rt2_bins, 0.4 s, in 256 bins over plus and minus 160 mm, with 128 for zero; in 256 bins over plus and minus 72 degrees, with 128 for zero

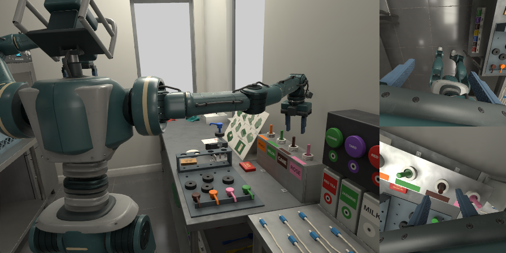R 365 -753 264, 10 -8 -99, -65 -76 0, 52. L 321 144 488, 0 0 -100, 0 -100 0, 110. Base. Camera -681 -394 595, 96 9 -28, 8 -100 -5

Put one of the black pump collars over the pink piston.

0 127 142 123 128 128 126 105 128 128 128 128 128 128 0 128 128 128
